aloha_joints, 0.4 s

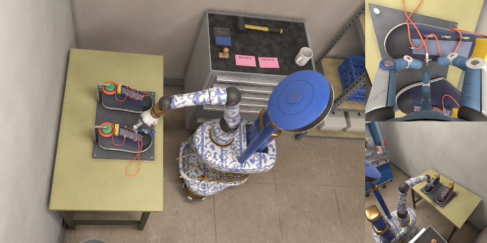R joints -14 8 -8 101 14 43 21, 570 98 145, 44 20 -87, 84 -42 34, 29, tips 0 -17 132, 28 16 133, -16 9 133. Torso joints 351. Base. Camera 627 930 1962, -14 -44 -89, -99 -2 17
[-0.247, 0.146, -0.140, 1.767, 0.244, 0.755, 0.367, 0.21, 0.000, -0.017, 0.132, 0.028, 0.016, 0.133, -0.016, 0.009, 0.133, 0.351, 0.000, 0.000, 0.000]

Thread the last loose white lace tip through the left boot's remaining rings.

[-0.313, 0.117, -0.210, 1.838, 0.258, 0.658, 1.090, 0.17, 0.000, -0.017, 0.133, 0.022, 0.012, 0.133, -0.015, 0.009, 0.132, 0.351, 0.000, 0.000, 0.000]
